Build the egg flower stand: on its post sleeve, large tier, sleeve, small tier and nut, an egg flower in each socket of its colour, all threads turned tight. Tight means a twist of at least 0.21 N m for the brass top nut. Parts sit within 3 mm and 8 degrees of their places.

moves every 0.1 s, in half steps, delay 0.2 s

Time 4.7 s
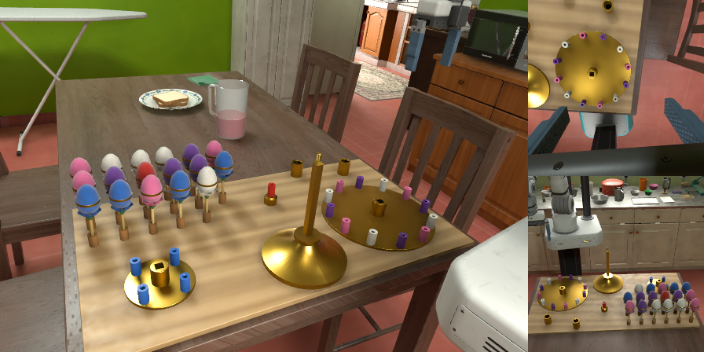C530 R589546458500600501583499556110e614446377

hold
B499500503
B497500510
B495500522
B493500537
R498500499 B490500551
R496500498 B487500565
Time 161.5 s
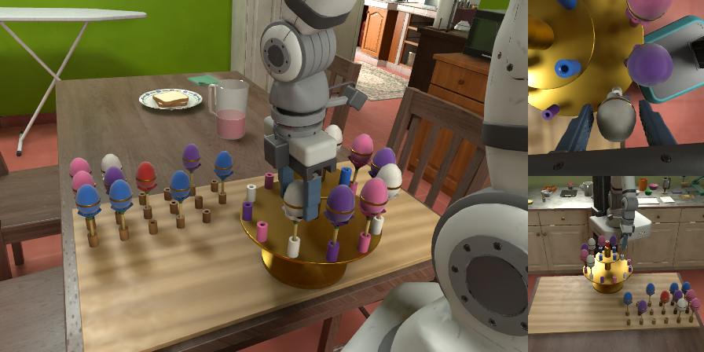C530 R518580372511599507549501413052e540445323

R484408528500498500500
R469426550
R454462576498498499500
R446492590498498499500
R443510598500496500500
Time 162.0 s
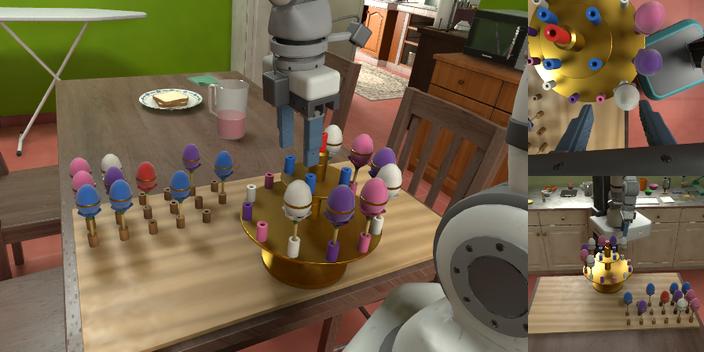C530 R515560377511599508550501413052e548443311

R443514598
R442516595501498503500
R442516595499498502500
R440516594499496502500
R440516594
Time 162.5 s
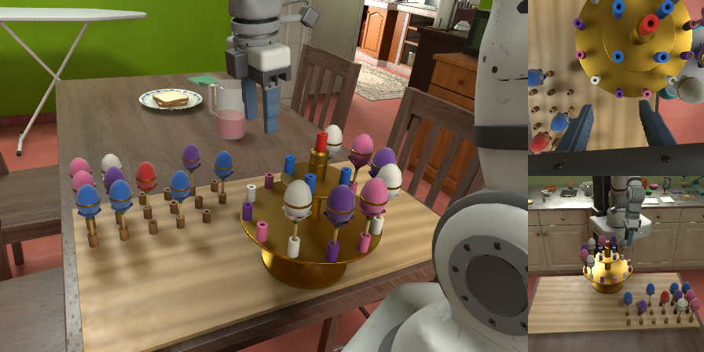C530 R501560400511599507551501414052e535448332

R438516593
R438516593502498501500
R437516591502496501500
R438514587501496503500
R443512576
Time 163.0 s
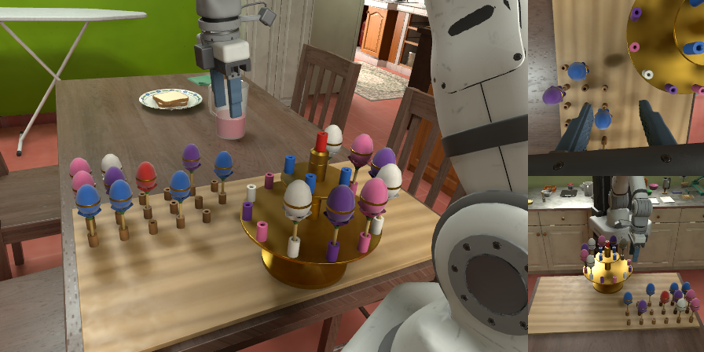C530 R486564424510599506553500415052e523461352

R450512564
R458512550500498500500
R464518541
R465542542
R464568541501498503500
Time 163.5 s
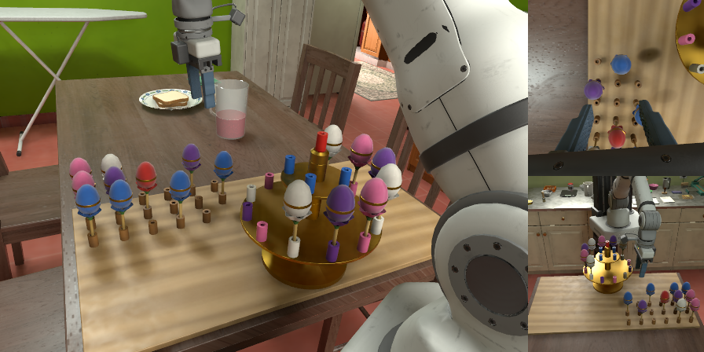C530 R472568442509599506555500416052e513475366

R472592532
R484598517
R495582507
R499558502
R500530500
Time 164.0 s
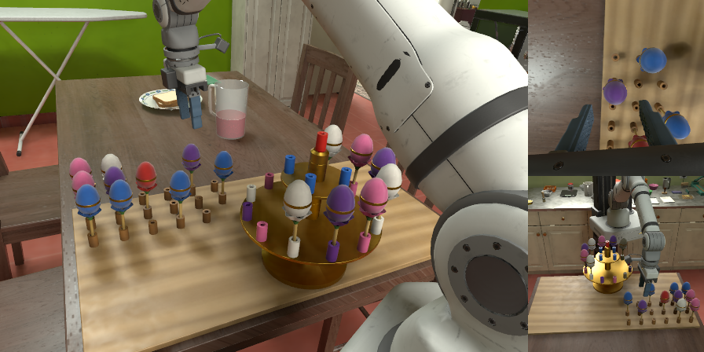C530 R465586451509599506556500417052e507491375

R501510498
hold
hold
hold
hold
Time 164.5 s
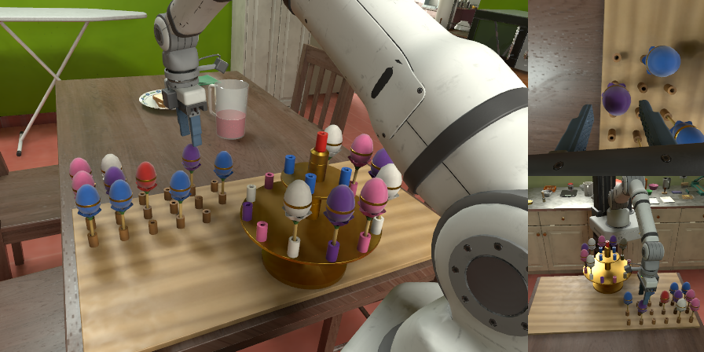C530 R464594451508599507556501417052e506495377

R499512502500498500500
R498530504
R498552504
R499562502
R500554500
R500538500
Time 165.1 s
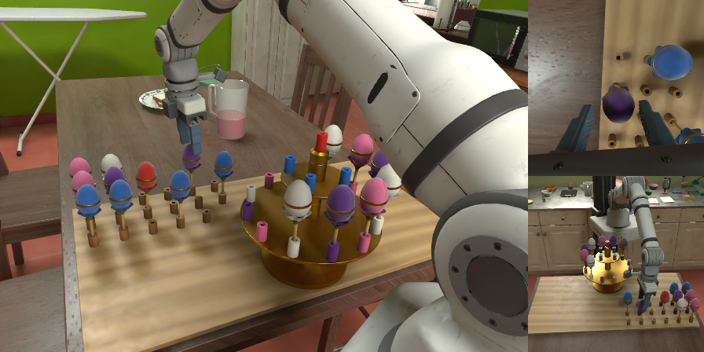C530 R464601452508599507557501418052e505498378

R500520500
hold
hold
R500498500500500500483
hold
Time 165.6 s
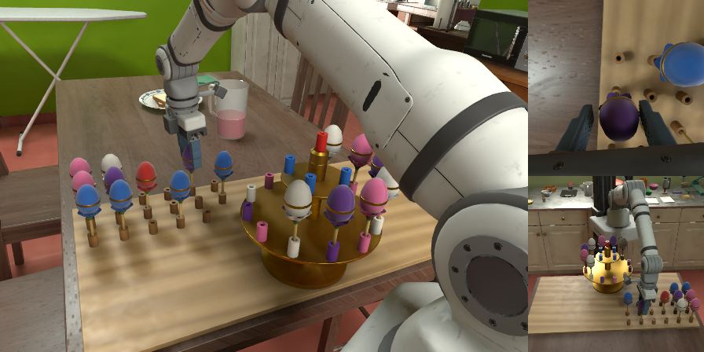C530 R464608452508599507557501418052e503503380

hold
hold
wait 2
R501498498500500500494
hold
hold
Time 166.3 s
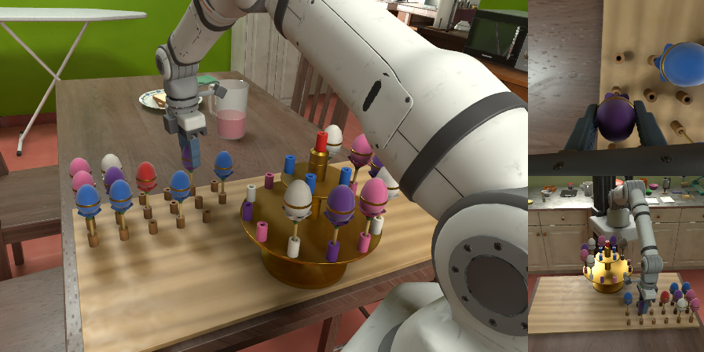C530 R464608452508599507557501418040e503503380

hold
R499488502
R499474502
R499450502
R500432500
R500408500
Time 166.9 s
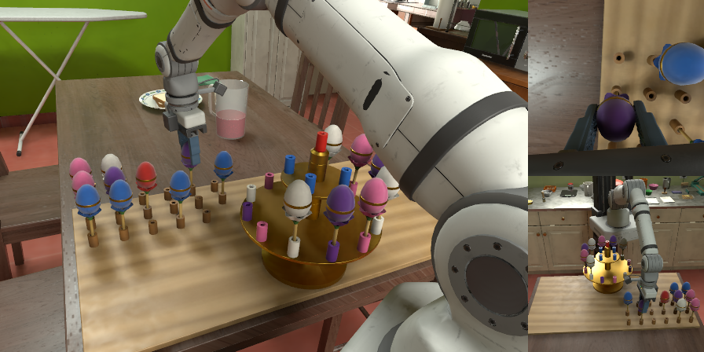C530 R464606452508599507557501418040e504502380

R503394499
R512388498
R526396494
R554420483
R582444475
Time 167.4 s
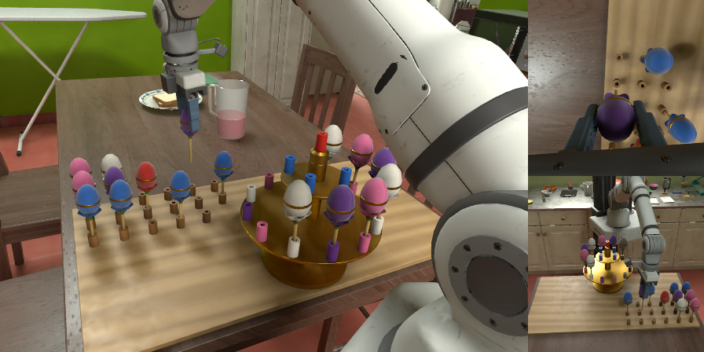C530 R465583452508599507557501418040e507491375

R603468471
R608482469
R609492467
R608492464
R607492462
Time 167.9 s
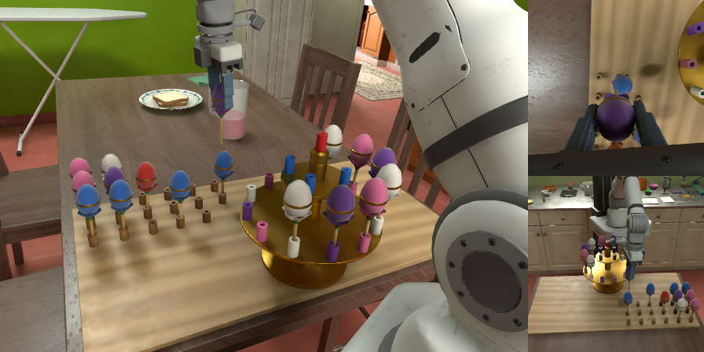C530 R485570446508599507557501418040e520473367

R605494461
R594498461
R582502463
R563504468
R546506473
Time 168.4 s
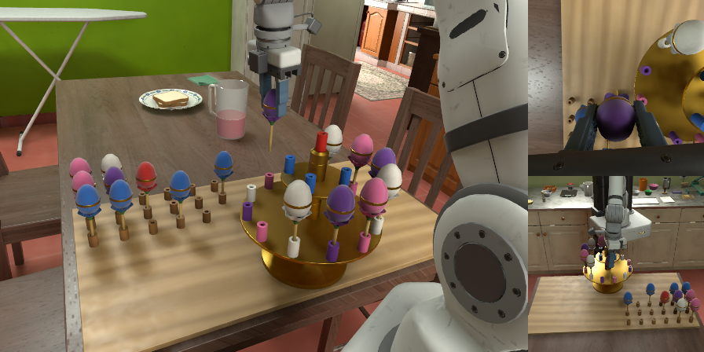C530 R511568437508599507557501418040e534461358

R532510481
R523514486
R512510492
hold
hold
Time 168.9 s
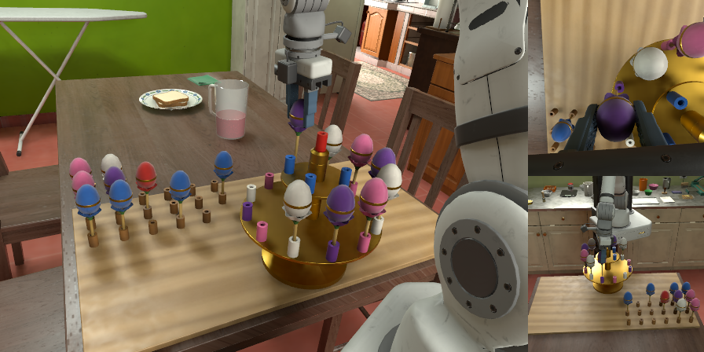C530 R523571430508599507557501418040e539458354

R503510499498500499500
R503522499
R503534499499500502500
R502538496501500503500
R504538495503500503500
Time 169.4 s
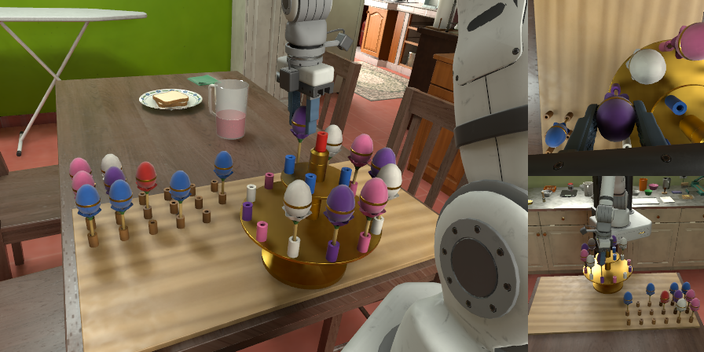C530 R523574430509599506557500418040e539458355

R503532497503500503512
R503518499
R501508498
hold
hold
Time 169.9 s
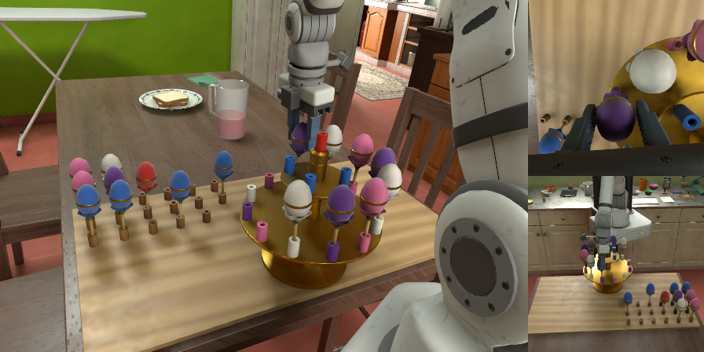C530 R524582429506600508557503418049e539460358

hold
R500476500
R498452499
R490432494500498500500
R478434485500496500500
R468460483500496500500
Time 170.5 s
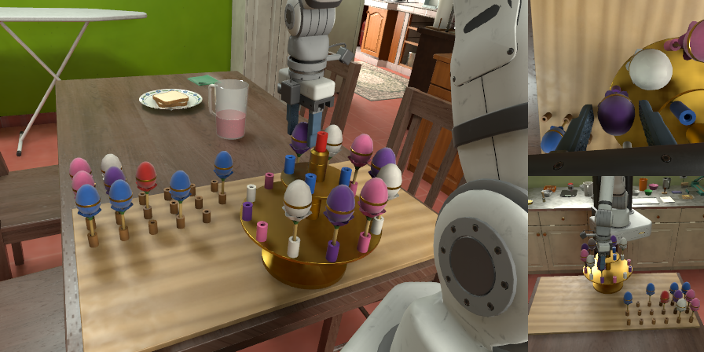C530 R524577429506600508557503418052e539459356

R460490477500494500500
R443514470500490500500
R422522464500486500500
R404522460500482500500
R392520462500478500500
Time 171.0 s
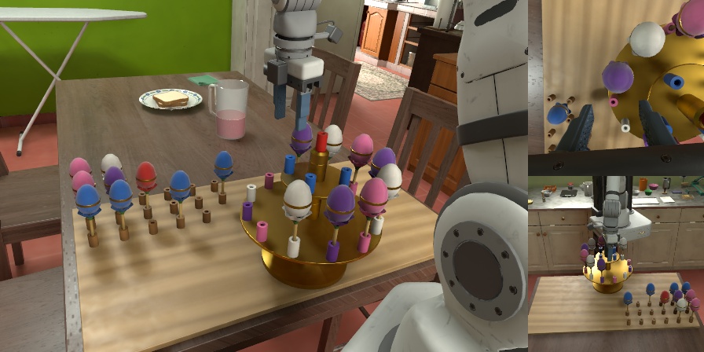C530 R515570424506599508561503421052e537455349

R386518468498476499500
R384514472498476499500
R384512478500478500500
R381508484500478500500
R380504487500476500500
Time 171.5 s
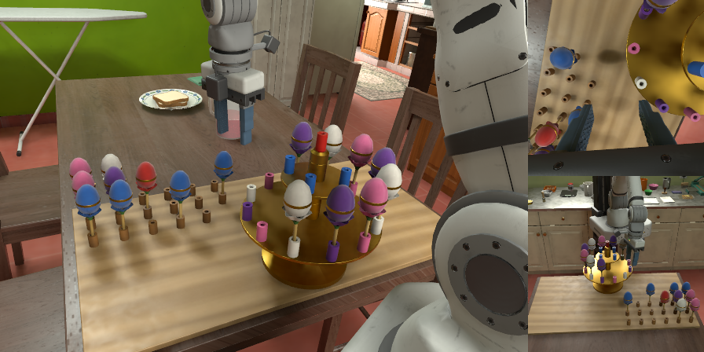C530 R488575415506599509575502433052e524459349

R380502492500476500500
R381500494500476500500
R380498496500476500500
R379496500500476500500
R380498503500478500500
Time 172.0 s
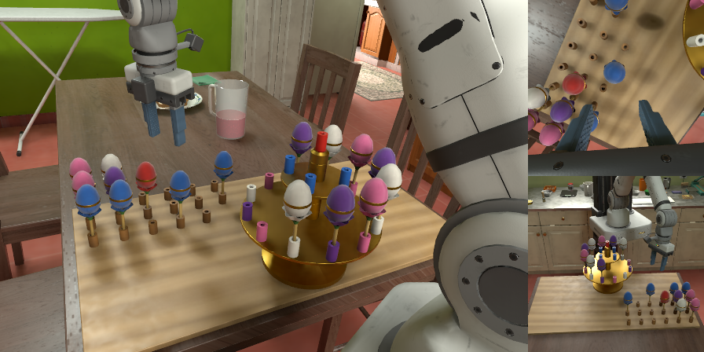C530 R457576412505599510587501450052e509466350

R384510504499478502500
R388528504499480502500
R410556502502484501500
R436578502502490501500
R467576502502494501500
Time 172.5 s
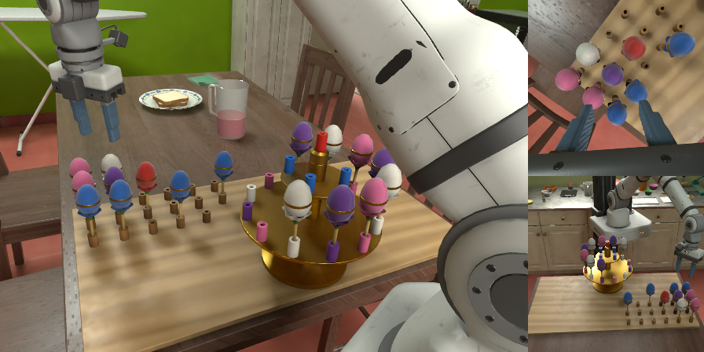C530 R427578413503599510595500468052e492482353

R486558503
R498530499
R501510498
hold
hold
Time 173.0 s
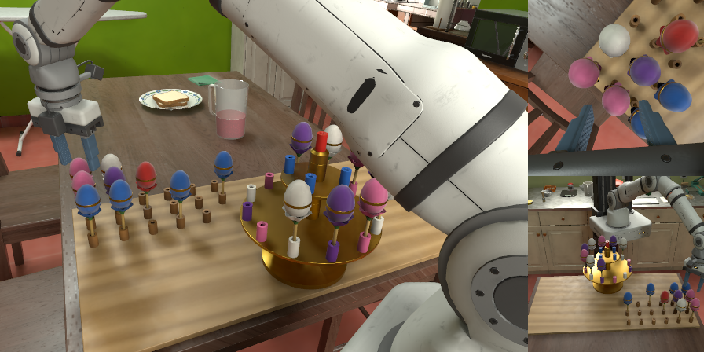C530 R418594413503599511596500473052e484494356

R497514501498500499500
R497530501
R497552501
R497560501
R498554499
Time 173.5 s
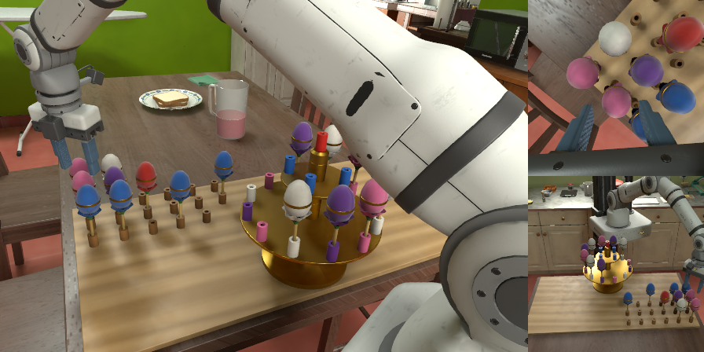C530 R418596413503599510596500473052e483496357

R498538499
R500518500
hold
hold
R501500498499500502483
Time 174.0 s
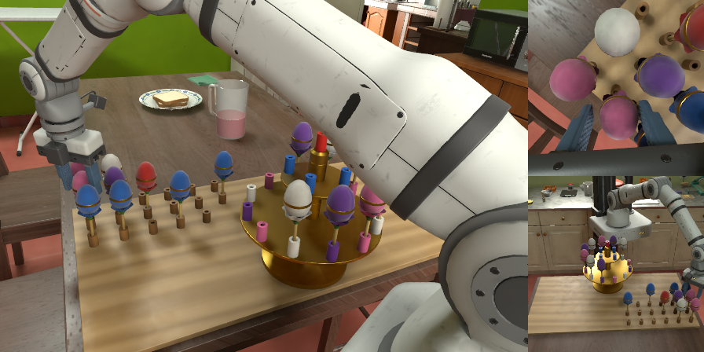C530 R417608413503599510596500473052e480502358

hold
R500498500500500500500
hold
hold
hold
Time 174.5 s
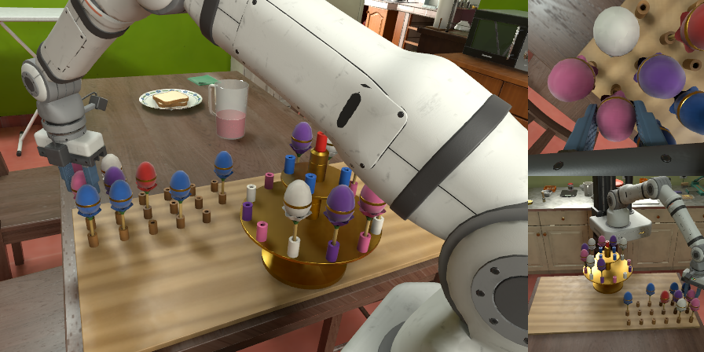C530 R417608413502599510596501473040e480502358

R503488503
R504474506
R502448505
R502426501
R505402498500496500500
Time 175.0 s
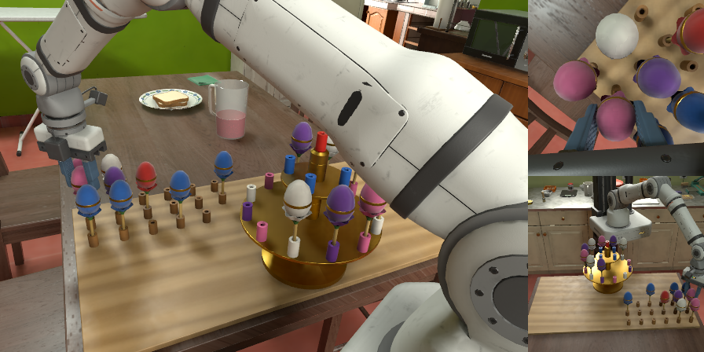C530 R418605414502599510596501473040e481501358

R513390495500492500500
R527388492500488500500
R543394485500486500500
R560418479500486500500
R571444475499486497500
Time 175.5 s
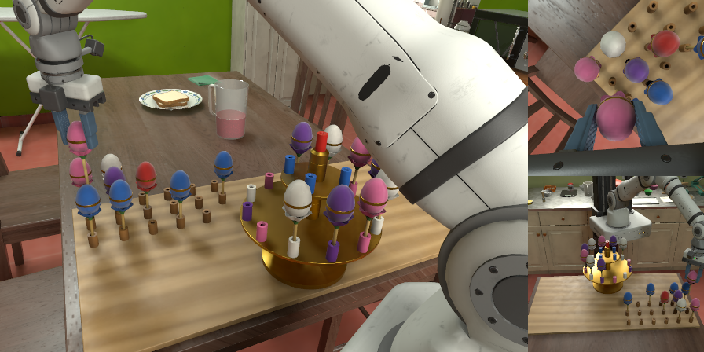C530 R421579412501599511598501479040e487487354

R566474477499488497500
R555490482500490500500
R566498475500488500500
R588496469500484500500
R605494461500482500500
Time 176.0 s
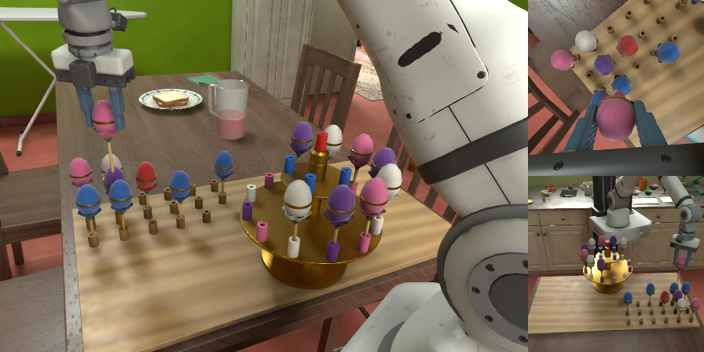C530 R437569407500599511599501490040e500471348

R610496459498482499500
R610498459499482497500
R607496460501482498500
R603494460500482500500
R595496463498484499500
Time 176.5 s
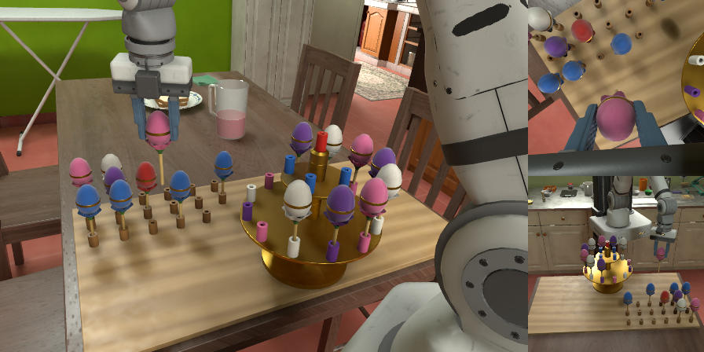C530 R463569397499599511600500506040e516457339

R574498472499488497500
R557498478501490498500
R563498474500490500500
R583498467500488500500
R598502460500490500500
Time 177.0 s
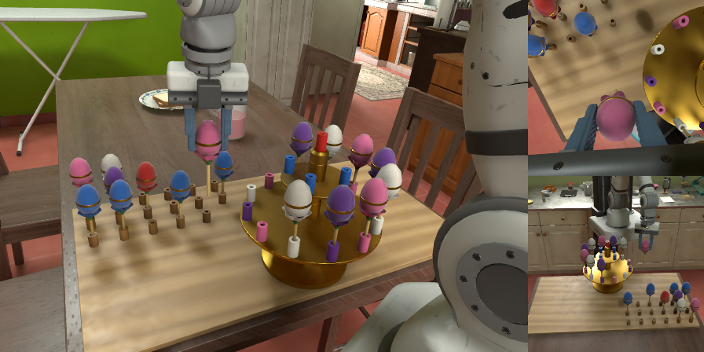C530 R483568390498599511598500518040e530449330

R596506462501492498500
R572514471
R544518483
R518514494498500499500
hold
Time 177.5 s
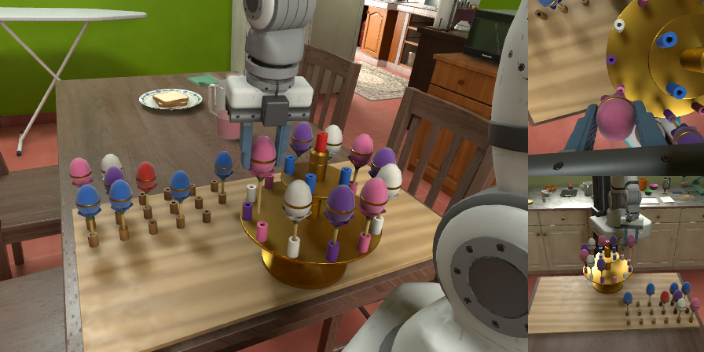C530 R505570381497599511597500525040e541445321

hold
hold
R498510499
R498522499
R496534498499500497500
R496538500500500496500
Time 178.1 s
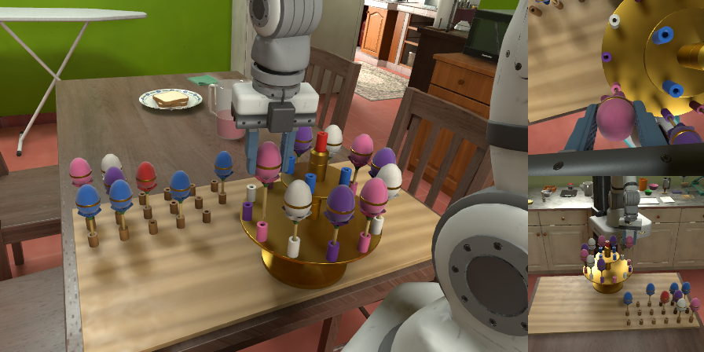C530 R506572381497599510597500525040e541445322

R496538500
R498532499502500496512
R498518499501500498500
hold
hold
